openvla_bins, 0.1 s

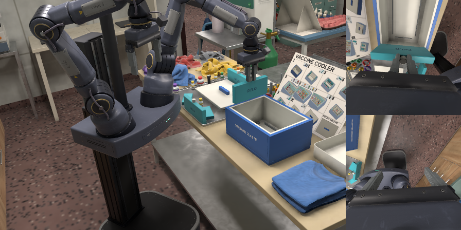R -82 -161 1102, 10 87 48, -57 44 -69, 110. L 338 -160 1514, 9 87 48, -89 29 -34, 17. Base. Camera 883, -10 -87 -48

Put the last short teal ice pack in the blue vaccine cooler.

128 128 128 128 128 128 255 128 129 128 128 128 128 3 128 128 128
